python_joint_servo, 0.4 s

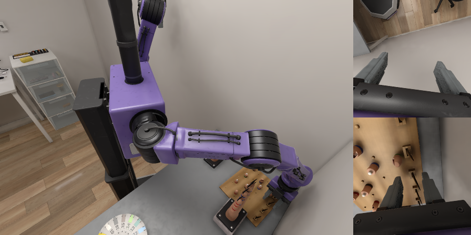R joints 103 27 16 63 127 63 -33, 548 -396 44, -16 -6 -98, 33 -94 0, 40. L joints 161 -17 -82 92 67 -128 -32, 250 500 598, 0 0 -100, 0 100 0, 94. Torso joints 787. Base. Camera 45 -566 816, 22 72 -66, 96 -28 1
right.servo_j([1.793, 0.475, 0.281, 1.092, 2.220, 1.100, -0.574])
right.gripper.move(0.040)
left.servo_j([2.806, -0.301, -1.435, 1.599, 1.175, -2.226, -0.556])
left.gripper.move(0.094)
torso.move(0.787)
base.move(0.000, 0.000, 0.000)

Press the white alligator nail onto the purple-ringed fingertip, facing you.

right.gripper.move(0.000)
